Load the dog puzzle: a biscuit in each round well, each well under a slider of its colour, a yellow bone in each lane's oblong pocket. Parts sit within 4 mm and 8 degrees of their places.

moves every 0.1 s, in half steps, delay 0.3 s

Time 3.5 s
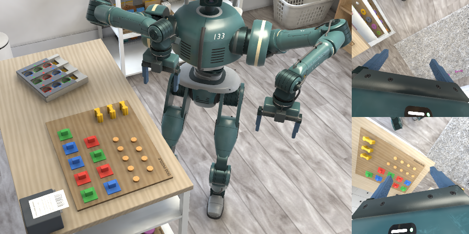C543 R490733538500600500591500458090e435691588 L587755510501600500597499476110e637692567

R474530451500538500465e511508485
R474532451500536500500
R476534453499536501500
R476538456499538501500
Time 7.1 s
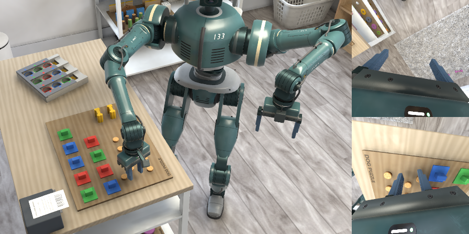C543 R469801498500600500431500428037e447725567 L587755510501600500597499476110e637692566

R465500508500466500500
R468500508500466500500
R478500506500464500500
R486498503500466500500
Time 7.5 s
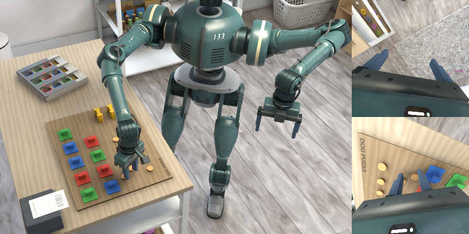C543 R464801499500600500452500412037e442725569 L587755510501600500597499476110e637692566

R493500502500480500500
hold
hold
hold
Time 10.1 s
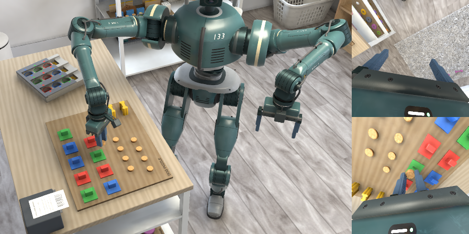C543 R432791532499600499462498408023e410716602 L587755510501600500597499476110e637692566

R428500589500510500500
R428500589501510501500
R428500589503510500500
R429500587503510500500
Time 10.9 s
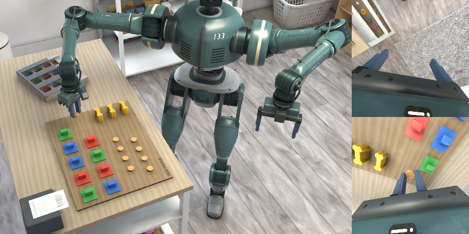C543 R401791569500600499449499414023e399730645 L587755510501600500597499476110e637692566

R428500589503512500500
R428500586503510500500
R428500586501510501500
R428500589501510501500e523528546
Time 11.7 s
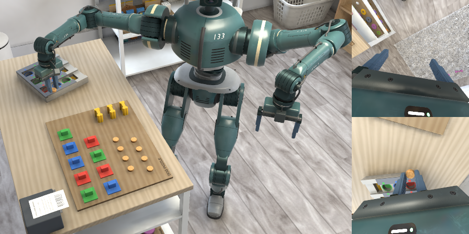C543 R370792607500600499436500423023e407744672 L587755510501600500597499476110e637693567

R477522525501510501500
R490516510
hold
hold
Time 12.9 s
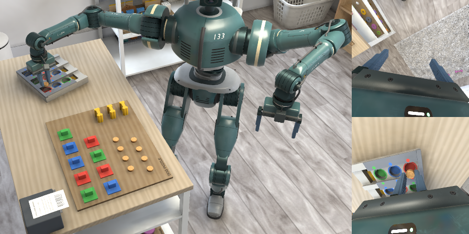C543 R360797617500600500430500428023e409745675 L587755510501600500597499476110e637692566

R503518500499502499500
R504534498497502500500e504510504
R503532500e503510503
R500518500e501504501
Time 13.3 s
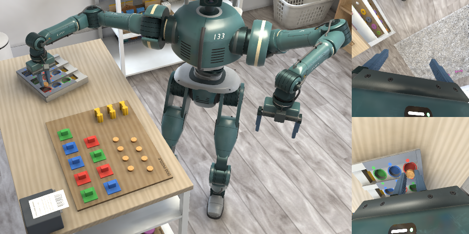C543 R360798617500600500430500428023e409745675 L587755510501600500597499476110e637692566

R500516500e500500500
R500516500e500500500
R500512500e500500500
Re501502501
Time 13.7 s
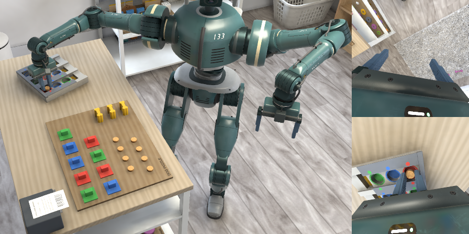C543 R361803617500600499430499429023e410746676 L587755510501600500597499476110e637692566

hold
hold
R500500500500500500505
hold
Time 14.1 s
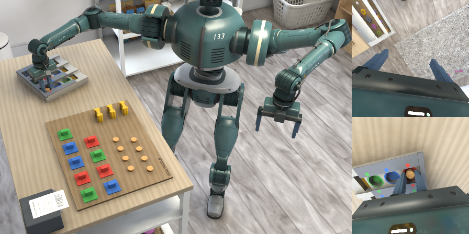C543 R361805617500600499430499429023e410747676 L587755510501600500597499476110e637692567

hold
hold
R500488500
R501466499
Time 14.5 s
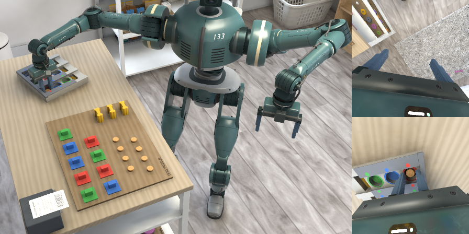C543 R361805617500600499430499429028e410747676 L587755510501600500597499476110e637692567

R518454484
R544452459
R565464440500500500510e493498488
R574480430e489496482
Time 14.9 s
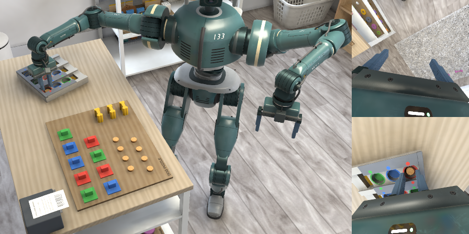C543 R362799616500600499430499429028e410746676 L587755510501600500597499476110e637692567

R580494427e486492476
R581498425e482482469
R580500427e479478461
R581502428e477476451
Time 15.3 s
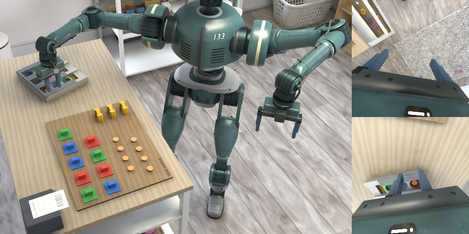C543 R378794602499600499430499429038e408744672 L587755510501600500597499476110e637692566

R582500427e477472446
R581498425
R581500425
R580502427
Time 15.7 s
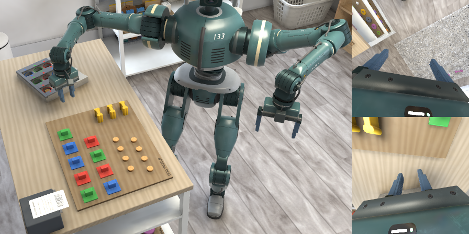C543 R395794587499600499430499429038e403739662 L587755510501600500597499476110e637692566

R581500428
R581500425
R581500425e501460400
R582500427e508460401
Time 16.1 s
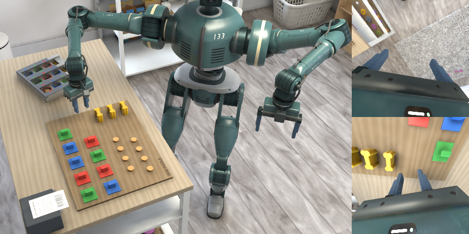C543 R413794571499600500430499429038e399730645 L587755510501600500597499476110e637692566

R580498427e517462400
R580500427
R581500428
R581500428499498499500
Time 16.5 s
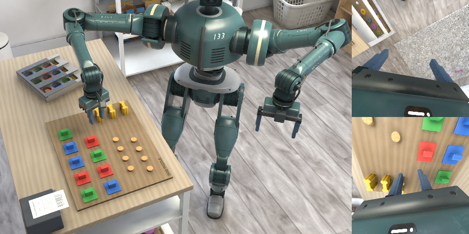C543 R433794554499600500430499429038e401722623 L587755510501600500597499476110e637692566

R580500427
R580500427
R581500428e561494409
R581500428500500500500e565496416
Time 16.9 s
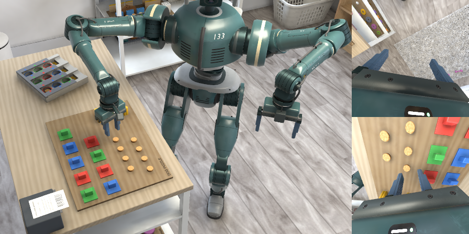C543 R450794538500600500430499429038e409719602 L587755510501600500597499476110e637692566

R581500428e570500423
R581502428
R576510431
R567522440
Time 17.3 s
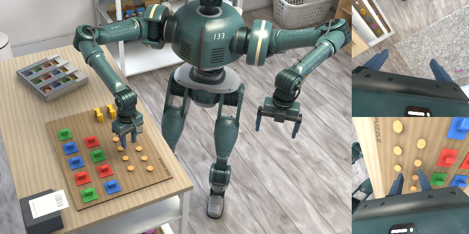C543 R466794525499600500430500429038e423718583 L587755510501600500597499476110e637692566

R549528456
R527530474
R511524488
hold
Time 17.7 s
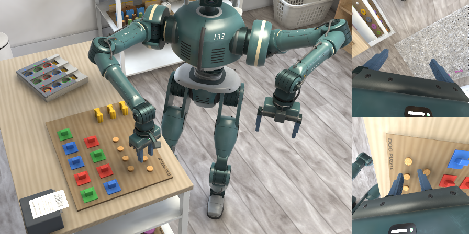C543 R480798512499600500430500429038e438723571 L587755510501600500597499476110e637692567

hold
hold
R499500499501500499500
R499504499
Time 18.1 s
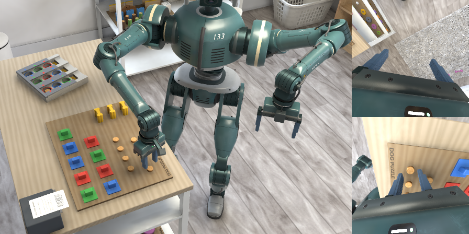C543 R482801511499600500430499429038e440725570 L587755510501600500597499476110e637692567

R500518500500500500500
R500530500499500501500
R499532501
R499524501499500501483
R500514500
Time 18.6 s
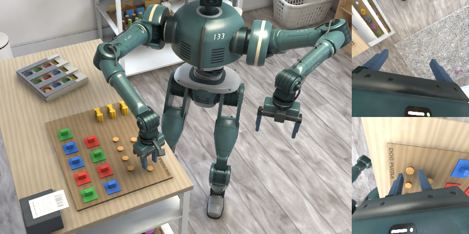C543 R482803511500600500430500429038e441727569 L587755510501600500597499476110e637692567

hold
R500502500
hold
hold
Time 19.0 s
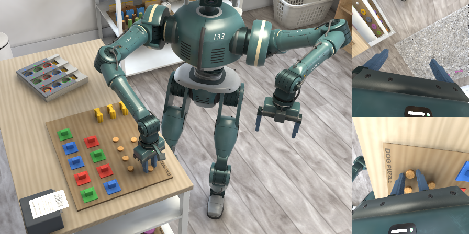C543 R482807511499600499430499429023e441728569 L587755510501600500597499476110e637692567

R500500500500500500497
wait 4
R500502500
hold
hold
R500478503
R495456506
R477436522
R459434544
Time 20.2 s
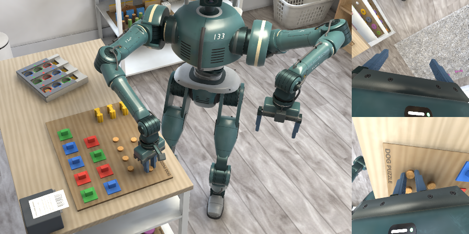C543 R482807511499600499430499429023e440728569 L587755510501600500597499476110e637693567

R440450561e430458558
R430472574e426466568
R425490580501500499500
R423498579
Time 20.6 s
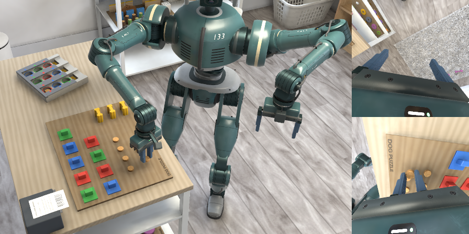C543 R475794517499600499430498429023e430719578 L587755510501600500597499476110e637692566

R423500579
R423500582
R423500582
R423502579
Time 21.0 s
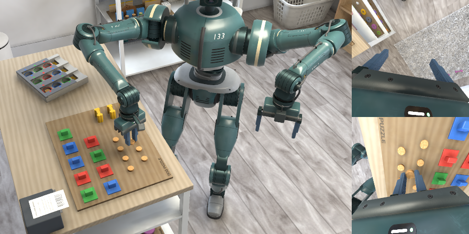C543 R459792534500600499430499429023e414717595 L587755510501600500597499476110e637692566

R423500579e462516599
R423500579e468518607
R425500580
R425502580
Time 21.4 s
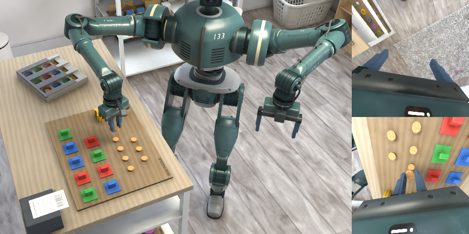C543 R442792551500600499430499429023e403720617 L587755510501600500597499476110e637692566

R423500582
R422500580
R422500580501502501500
R421498582
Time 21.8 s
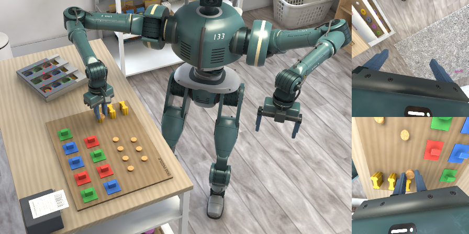C543 R426792568500600499430499428023e399728642 L587755510501600500597499476110e637693567

R422498580
R422500580
R422500580504500501500
R422500580
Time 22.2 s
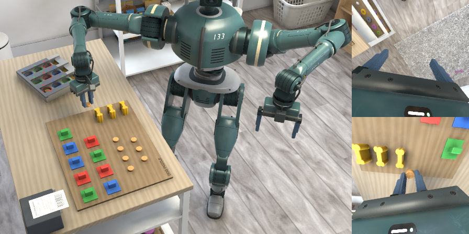C543 R410792585500600498430499429023e403740664 L587755510501600500597499476110e637693567

R422500580
R423500582e533522547
R423500582e530520539
R425504577e522514526
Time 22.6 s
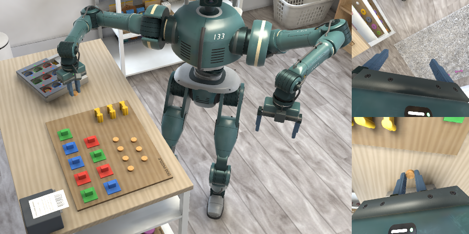C543 R393792602500600500430500429023e410746677 L587755510501600500597499476110e637693567

R430514572e519508523
R443524561e513506515
R462530541
R479530519
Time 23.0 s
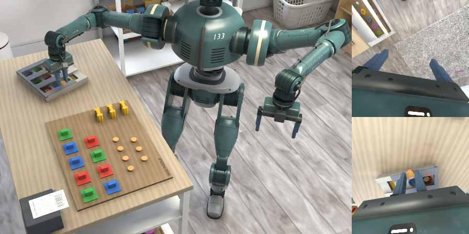C543 R377793619500600500430500429023e416749684 L587755510501600500597499476110e637692567

R492518506
R499506501
hold
hold
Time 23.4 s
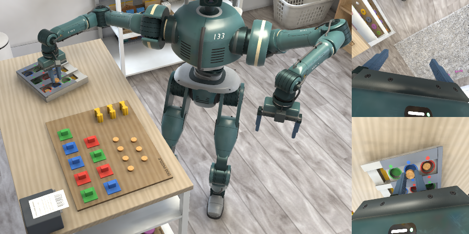C543 R370799626500600500430500429023e417749685 L587755510501600500597499476110e637692566

hold
hold
hold
R500500497
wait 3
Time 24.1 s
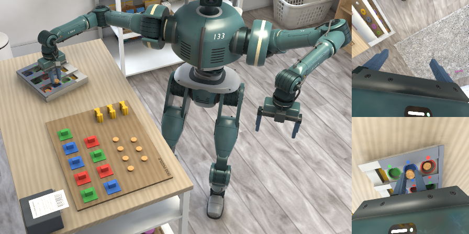C543 R370799626500600500430500429023e417749685 L587755510501600500597499476110e637692566

R499512501
R499524501499500499500
R499528501
R500522500
